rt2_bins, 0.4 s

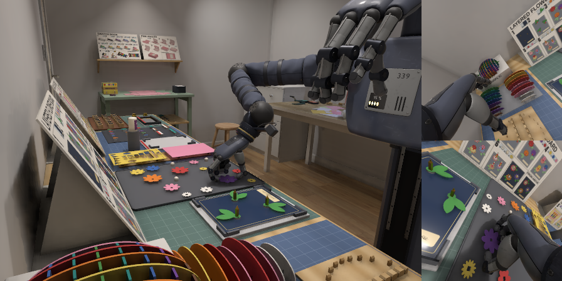R 466 -229 4, 0 0 -100, 98 -19 0, 34, tips 15 13 110, 15 81 111, 6 44 74, -10 41 65, -21 39 60. L 563 206 315, 0 0 -100, -100 0 0, 96, tips 15 12 123, 21 -106 124, 4 -106 125, -13 -107 122, -28 -104 102. Base. Camera 896 445 345, -46 -85 -26, -88 48 2

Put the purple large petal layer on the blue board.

0 128 128 127 128 128 128 183 129 132 125 129 124 125 128 128 128 128 128 128 128 128 128 128 128 128 128 128 128 0 128 128 128 128 128 128 128 128 128 128 128 128 128 128 128 128 128 128
